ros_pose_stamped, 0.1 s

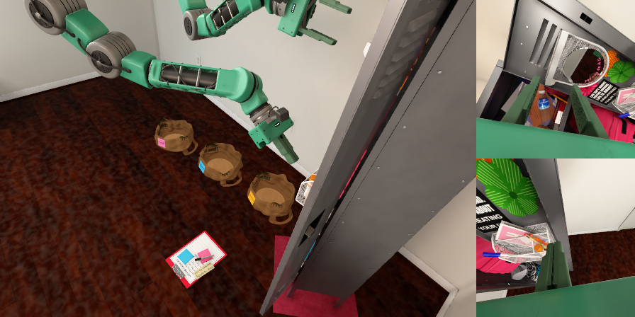R 691 -63 1210, 82 -5 -58, -6 -100 0, 0. L 649 73 1507, 99 -8 -8, -9 -19 -98, 55. Base. Camera 846 -562 1709, -40 58 -71, 78 62 7
right_pose: {position: {x: 0.6907, y: -0.0633, z: 1.2100}, orientation: {x: 0.887, y: -0.026, z: 0.461, w: 0.012}}
right_gripper: {position: 0.0000}
left_pose: {position: {x: 0.6493, y: 0.0729, z: 1.5075}, orientation: {x: -0.549, y: 0.488, z: -0.542, w: 0.408}}
left_gripper: {position: 0.0549}
base: {forward: 0.0000, left: 0.0000, turn_left: 0.000}

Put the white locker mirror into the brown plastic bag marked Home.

right_pose: {position: {x: 0.6905, y: -0.0632, z: 1.2098}, orientation: {x: 0.887, y: -0.026, z: 0.460, w: 0.012}}
left_pose: {position: {x: 0.6730, y: 0.0665, z: 1.5120}, orientation: {x: -0.510, y: 0.494, z: -0.559, w: 0.427}}
base: {forward: -0.0002, left: 0.0000, turn_left: 0.000}
